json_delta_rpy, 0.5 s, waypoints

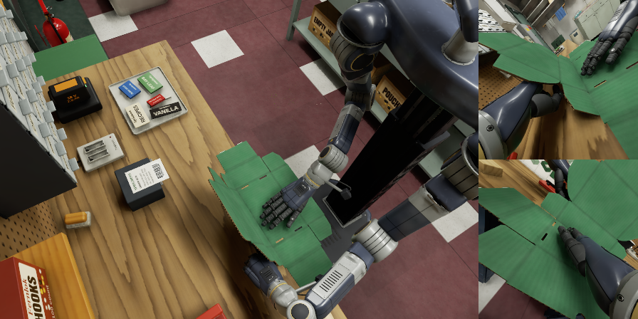R 349 12 847, 21 10 -97, 97 9 22, 31, tips 55 104 74, 27 145 95, 4 155 100, -18 146 96, -39 122 87. L 533 94 903, 3 -37 -93, -6 92 -38, 0, tips 33 -78 95, 27 -145 95, 5 -40 64, -10 -38 59, -22 -38 54. Base. Camera 716 221 1899, -27 -39 -88, -87 50 5

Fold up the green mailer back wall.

{"right": {"position": {"x": -2.9, "y": -0.1, "z": -7.0}, "rotation": {"roll": 0.1, "pitch": 2.3, "yaw": -0.2}, "grip": 0.15, "thumb": {"thumb_x": -0.1, "thumb_y": 0.1, "thumb_z": -0.1}, "index": {"index_x": 0.0, "index_y": -1.3, "index_z": 1.9}, "middle": {"middle_x": 0.3, "middle_y": -11.8, "middle_z": 11.7}, "ring": {"ring_x": 0.0, "ring_y": -7.1, "ring_z": 7.2}, "little": {"little_x": -0.7, "little_y": 2.2, "little_z": -3.5}}, "left": {"position": {"x": -45.8, "y": -8.6, "z": 7.5}, "rotation": {"roll": -2.4, "pitch": -0.3, "yaw": -8.9}, "thumb": {"thumb_x": 0.0, "thumb_y": -0.5, "thumb_z": 0.5}, "index": {"index_x": 1.8, "index_y": -4.0, "index_z": -6.4}, "middle": {"middle_x": 0.0, "middle_y": 0.0, "middle_z": -0.1}, "ring": {"ring_x": -0.3, "ring_y": 0.8, "ring_z": 0.3}, "little": {"little_x": 0.3, "little_y": 0.0, "little_z": -0.2}}}
